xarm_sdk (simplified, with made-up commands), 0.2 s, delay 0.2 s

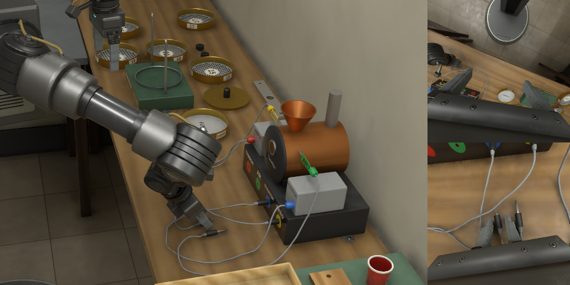R 472 -300 18, 55 1 -84, 3 -100 1, 26. L 315 -33 379, 0 0 -100, 0 100 0, 110. Camera -157 -1553 1159, 38 75 -54, 90 -43 5
right.set_servo_cartesian([472.4, -299.9, 17.8, 179.6, -33.2, 1.8])
right.set_gripper_position(203)
left.set_servo_cartesian([315.2, -32.9, 379.1, 179.9, 0.0, -180.0])
left.set_gripper_position(850)

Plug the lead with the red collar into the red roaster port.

right.set_servo_cartesian([472.3, -298.8, 16.7, 179.7, -33.3, 1.7])
right.set_gripper_position(2)
left.set_servo_cartesian([315.3, -32.4, 379.1, 180.0, 0.0, -180.0])
